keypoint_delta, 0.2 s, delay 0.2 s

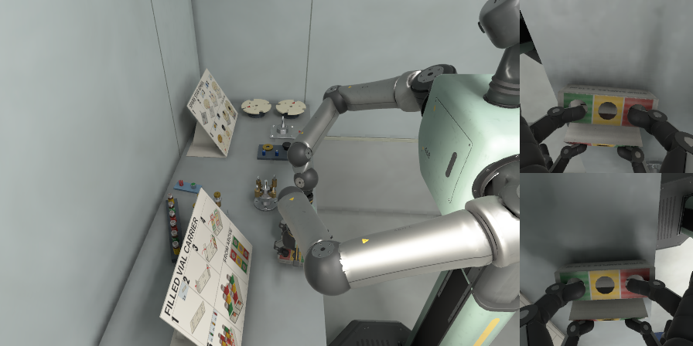R 124 922 809, -5 98 -19, 98 1 -20, 47, tips 0 -33 129, 23 102 130, 0 32 130, -23 102 130. L 108 921 735, 4 98 19, -98 0 20, 48, tips 0 34 129, 23 -102 129, 0 -32 130, -23 -102 129. Base. Camera 1808, -1 62 79, 100 1 0

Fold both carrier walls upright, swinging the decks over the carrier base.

R499501494495501500504501498t500500499i500500500m500501501r500500500 L501502507495501500504501498t500500500i500500500m500499500r500500500
